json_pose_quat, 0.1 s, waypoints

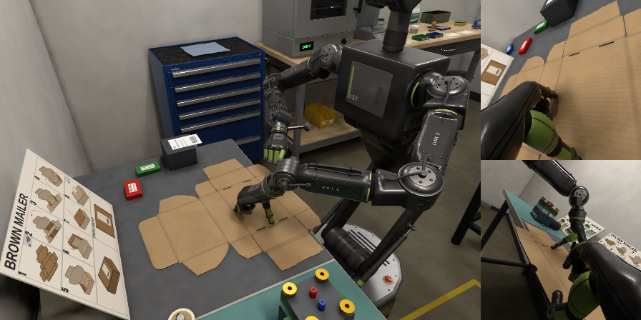R 392 -56 38, 34 42 -84, 53 65 54, 24, tips 16 20 106, 17 74 107, 6 43 74, -10 40 66, -21 39 59. L 564 60 13, 1 0 -100, -56 83 -1, 73, tips 15 13 123, 15 -106 124, 6 -43 74, -10 -40 66, -21 -39 60. Base. Camera 912 670 687, -38 -74 -56, -88 47 -3
{"right": {"position": [0.392, -0.056, 0.038], "rotation": [0.092, 0.323, 0.904, 0.264], "gripper": 0.024, "thumb": [0.016, 0.020, 0.106], "index": [0.017, 0.074, 0.107], "middle": [0.006, 0.043, 0.074], "ring": [-0.010, 0.040, 0.066], "little": [-0.021, 0.039, 0.059]}, "left": {"position": [0.564, 0.060, 0.013], "rotation": [0.004, -0.293, 0.956, -0.002], "gripper": 0.073, "thumb": [0.015, 0.013, 0.123], "index": [0.015, -0.106, 0.124], "middle": [0.006, -0.043, 0.074], "ring": [-0.010, -0.040, 0.066], "little": [-0.021, -0.039, 0.060]}, "base": [0.000, 0.000, 0.000]}

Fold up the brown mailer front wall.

{"right": {"position": [0.389, -0.058, 0.008], "rotation": [0.094, 0.324, 0.902, 0.268], "index": [0.016, 0.073, 0.107], "middle": [0.006, 0.044, 0.074], "ring": [-0.010, 0.041, 0.066]}, "left": {"position": [0.563, 0.061, 0.004], "rotation": [0.002, -0.296, 0.955, -0.001], "gripper": 0.071, "thumb": [0.015, 0.012, 0.123], "index": [0.016, -0.106, 0.124], "middle": [0.006, -0.043, 0.075], "little": [-0.021, -0.038, 0.060]}}
